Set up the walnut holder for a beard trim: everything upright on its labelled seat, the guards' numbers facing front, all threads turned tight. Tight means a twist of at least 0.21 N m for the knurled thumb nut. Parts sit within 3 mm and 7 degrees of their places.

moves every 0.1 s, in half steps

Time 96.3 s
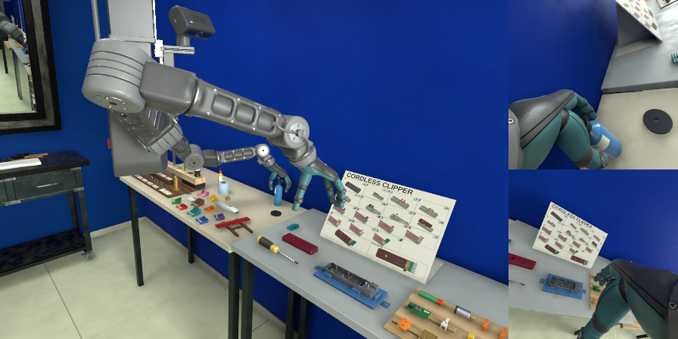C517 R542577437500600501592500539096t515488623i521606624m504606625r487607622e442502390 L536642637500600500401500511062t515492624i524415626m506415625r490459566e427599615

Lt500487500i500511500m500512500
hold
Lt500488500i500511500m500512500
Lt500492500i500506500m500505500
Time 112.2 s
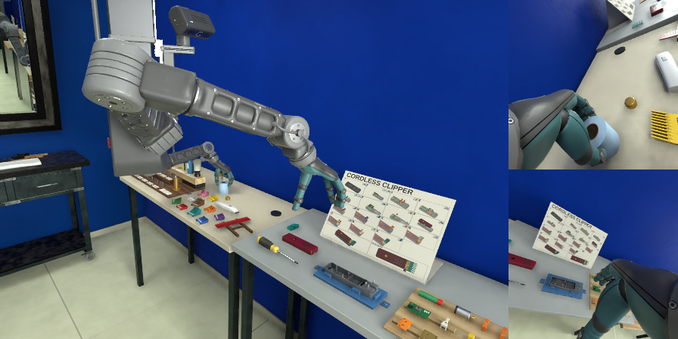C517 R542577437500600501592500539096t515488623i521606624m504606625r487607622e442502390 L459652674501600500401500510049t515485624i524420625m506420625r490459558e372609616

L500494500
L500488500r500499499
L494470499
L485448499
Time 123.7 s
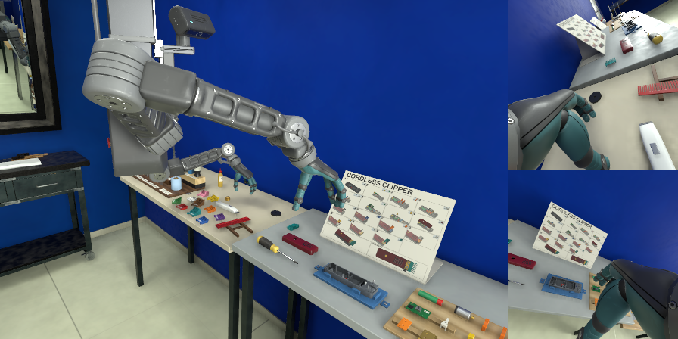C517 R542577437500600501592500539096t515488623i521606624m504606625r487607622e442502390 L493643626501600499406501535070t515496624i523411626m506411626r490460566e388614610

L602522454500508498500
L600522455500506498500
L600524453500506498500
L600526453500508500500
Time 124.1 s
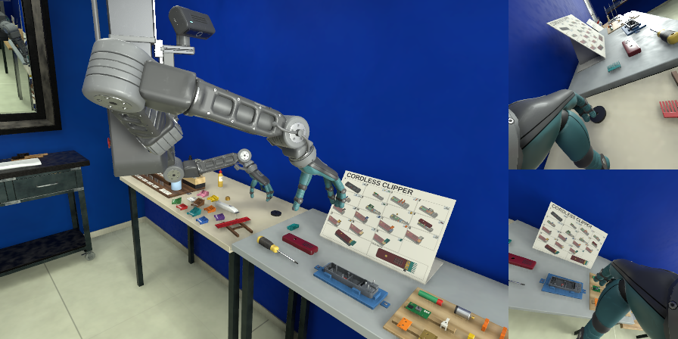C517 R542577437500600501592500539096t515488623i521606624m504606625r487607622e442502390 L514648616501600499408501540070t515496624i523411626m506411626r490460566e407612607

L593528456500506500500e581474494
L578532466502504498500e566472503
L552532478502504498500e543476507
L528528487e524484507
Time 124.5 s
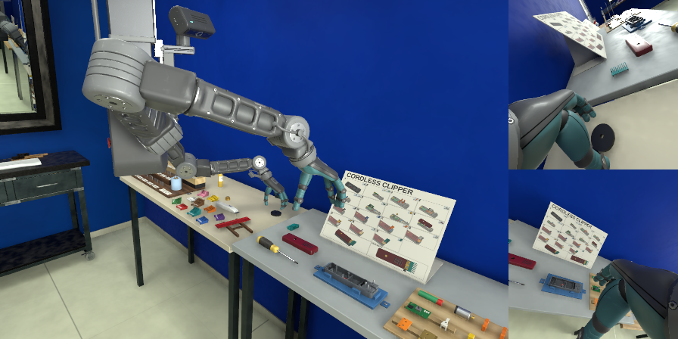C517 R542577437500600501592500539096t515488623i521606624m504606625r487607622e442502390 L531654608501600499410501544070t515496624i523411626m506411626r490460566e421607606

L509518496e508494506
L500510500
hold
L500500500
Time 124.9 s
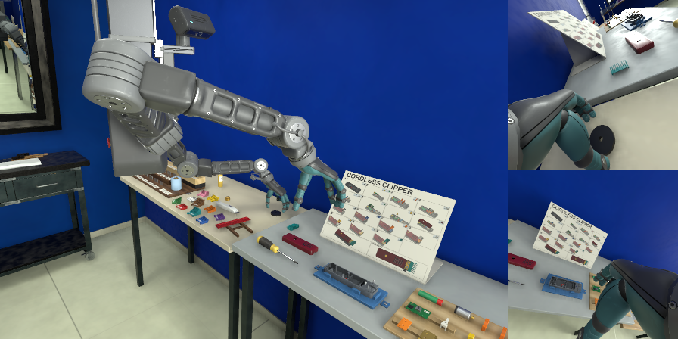C517 R542577437500600501592500539096t515488623i521606624m504606625r487607622e442502390 L532657608502600499410502544070t515496624i523411626m506411626r490460566e422606607

Lt500498500m500501500
L500502502t500496501
L500508500t500491500i500503500m500504499r500500498
L500512500t500497500i500501500m500501500r499500500
L498512500t500495500i500503500m500503500r500500499
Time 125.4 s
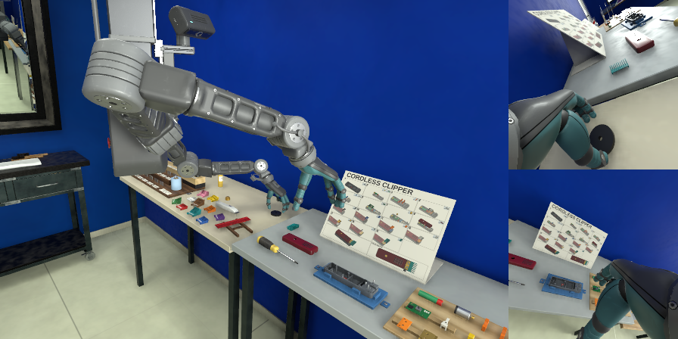C517 R542577437500600501592500539096t515488623i521606624m504606625r487607622e442502390 L532658608502600499410502544062t515490625i523412626m506413625r490460565e422606607

L498512500t500504500i500501500m500499500r500500501
L500512500
L500512500i500499500
L500512500
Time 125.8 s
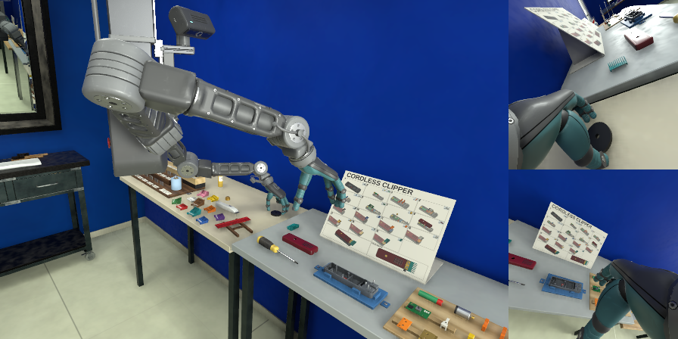C517 R542577437500600501592500539096t515488623i521606624m504606625r487607622e442502390 L532660608502600499410502544065t515493625i523413626m506412625r490460566e423606607

L500512500
L500512500e499498506
L500508500e500496508
L500500500
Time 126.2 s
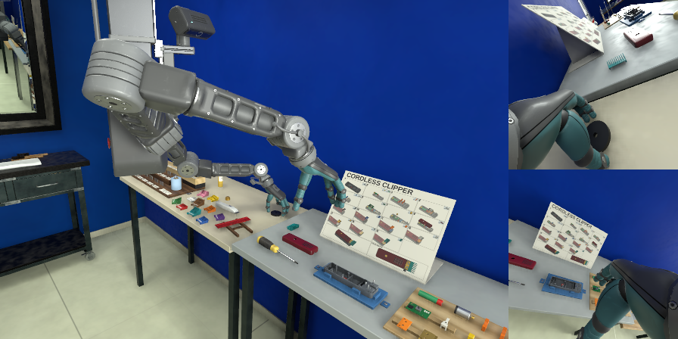C517 R542577437500600501592500539096t515488623i521606624m504606625r487607622e442502390 L532662608502600500410502544066t516494625i523413626m506412625r490460566e423606607

L498500500
hold
hold
L500500500
hold
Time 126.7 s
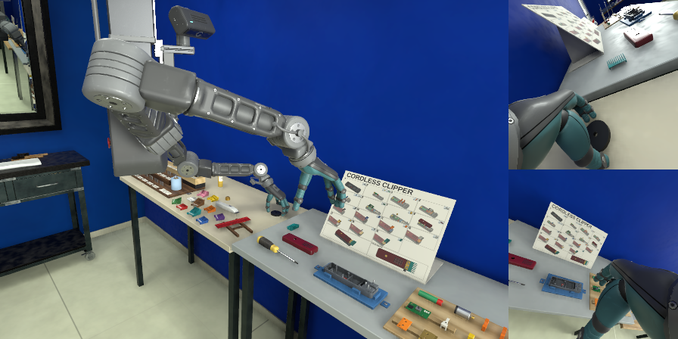C517 R542577437500600501592500539096t515488623i521606624m504606625r487607622e442502390 L532662608502600499410502544066t515494624i523413626m506412625r490460566e423605607

hold
hold
L500502500
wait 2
Lt499493500i500506500m500507500
L500504500500500502500t500488500i500511500m500512500
Li500511500m500512500
Lt500489500i500505500m500505500
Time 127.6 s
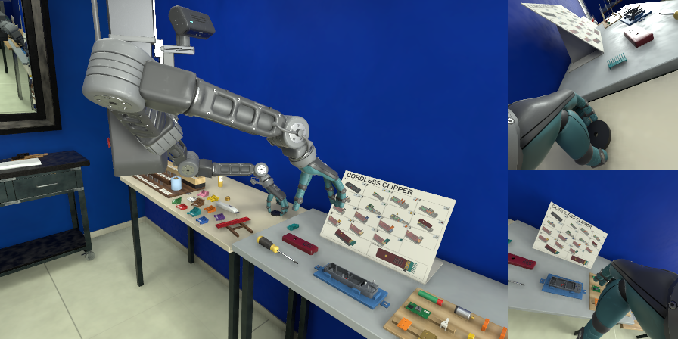C517 R542577437500600501592500539096t515488623i521606624m504606625r487607622e442502390 L532662608501600500410501544049t515486625i524422626m506423625r490460566e423605607

Lt500502500i500501500
Lt500498499i500503499m500501499
Lt500494499i500505499m500504499r500500497
L498502498t500490499i500505499m500504499
L498498500t501489499i500505500m500505500r500500497
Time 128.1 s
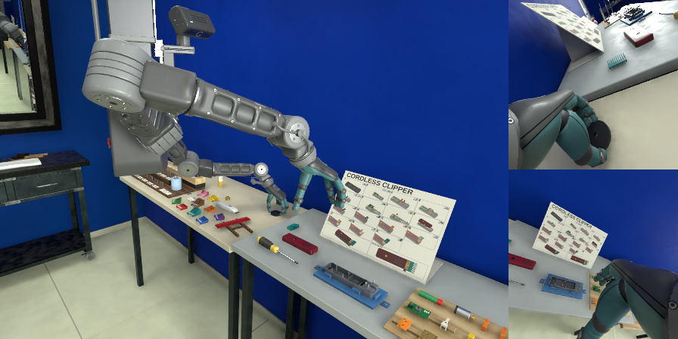C517 R542577437500600501592500539096t515488623i521606624m504606625r487607622e442502390 L532662608501600500410501544047t515485624i524424625m506424625r490460563e423605607

L500492500500500498500i499505500r500500497
L500482500t501490499i499506499m500506499
L498472500i499506499r500500497
L485468506500498500500
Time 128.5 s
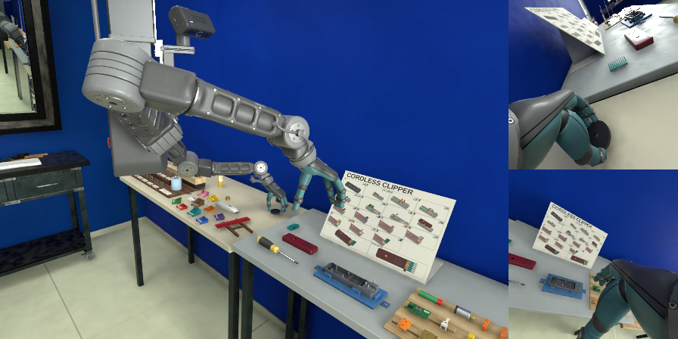C517 R542577437500600501592500539096t515488623i521606624m504606625r487607622e442502390 L532659608502600500410502544046t515485624i524424625m506425625r490460560e422605608

L468468513500494500500t501489499m500505499r500499497
L442468525500492500500e440520516
L424466536498490500500e422522518
L411468541498488500500r500499499
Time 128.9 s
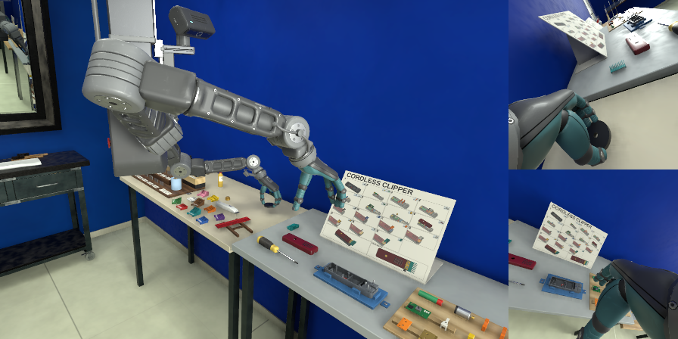C517 R542577437500600501592500539096t515488623i521606624m504606625r487607622e442502390 L521652613502600499408502539046t515485624i524424625m506425625r490459557e411609612

L407468542500486500500
L405470542500486502500
L403472543498488502500r500499499
L403474545498488502500
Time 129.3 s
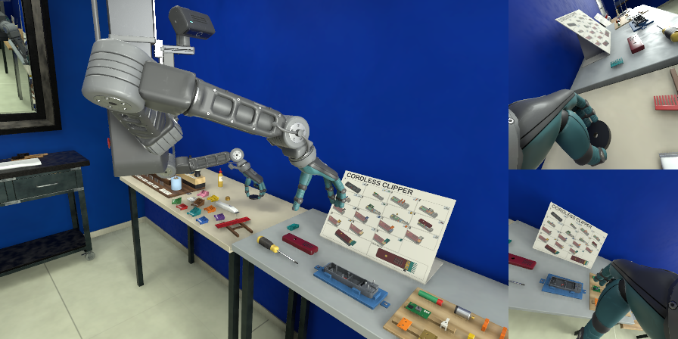C517 R542577437500600501592500539096t515488623i521606624m504606625r487607622e442502390 L501646622502600499405502530046t515485624i524424625m506425625r490458556e391610616

L403474545500486502500
L403476543500486500500e409488504
L403476543500486500500e409486498
L403478543498486502500e411480496
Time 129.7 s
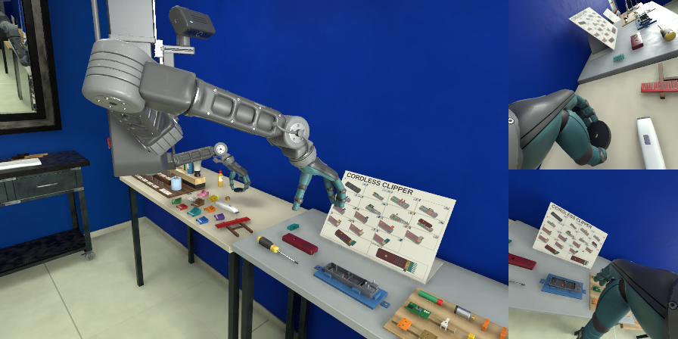C517 R542577437500600501592500539096t515488623i521606624m504606625r487607622e442502390 L481640631502600500402502520046t515485624i524424625m506425625r490457556e371608618

L403480545498486502500e414476493
L403482545500486502500e417476486
L403482543500488502500e419478479
L401482543500488502500
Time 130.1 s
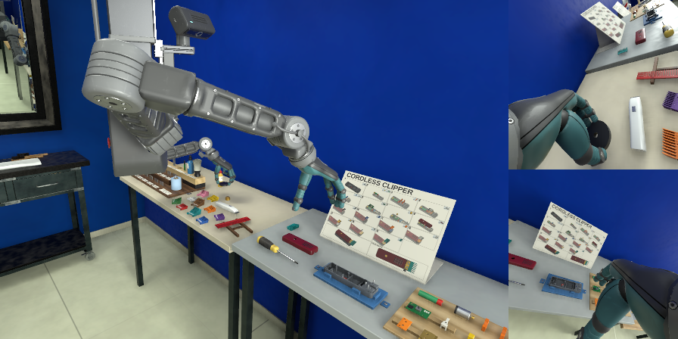C517 R542577437500600501592500539096t515488623i521606624m504606625r487607622e442502390 L461636640501600500401501510046t515485624i524424625m506425625r490457556e354603615

L402484545500486500500
L402488545500486500500
L402490545500486502500
L402490545500486502500
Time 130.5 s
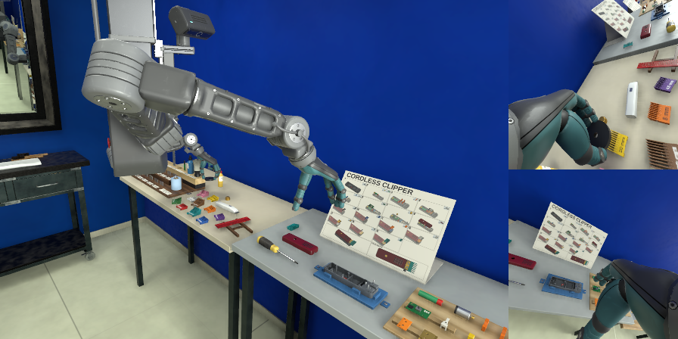C517 R542577437500600501592500539096t515488623i521606624m504606625r487607622e442502390 L440633650501600500400501501046t515485624i524424625m506425625r490457556e339598608

L402490545500486502500
L402492545498486500500
L402494545498486500500
L402496545500486502500
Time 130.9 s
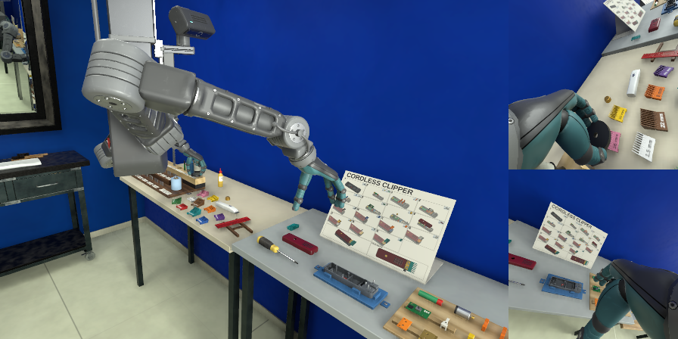C517 R542577437500600501592500539096t515488623i521606624m504606625r487607622e442502390 L420632659501600499400501490046t515485624i524424625m506425625r490457556e331595599

L400498545500486502500
L402500545500486502500
L403502545500486502500
L418508537500488500500
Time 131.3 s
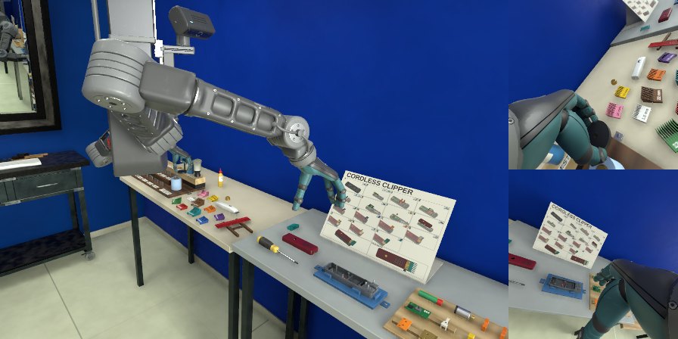C517 R542577437500600501592500539096t515488623i521606624m504606625r487607622e442502390 L399632669500600500402500480046t515485624i524424625m506425625r490457556e326592593

L437516529500490500500
L463520517
L483518508
L497510503
